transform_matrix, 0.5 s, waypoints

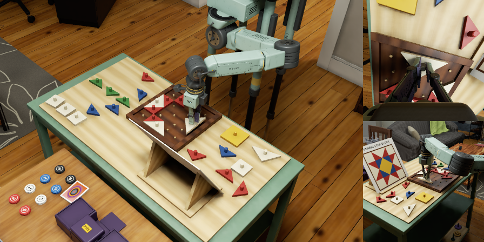R 602 176 897, 0 0 -100, 96 27 0, 10. Base. Camera 1541 945 2038, -54 -48 -69, -68 73 3
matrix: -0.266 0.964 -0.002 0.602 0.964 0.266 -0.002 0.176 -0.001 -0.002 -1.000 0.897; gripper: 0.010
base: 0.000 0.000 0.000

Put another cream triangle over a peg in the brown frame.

matrix: -0.237 0.972 -0.001 0.601 0.972 0.237 -0.001 0.174 -0.001 -0.001 -1.000 0.891; gripper: 0.001
base: -0.001 0.000 0.000
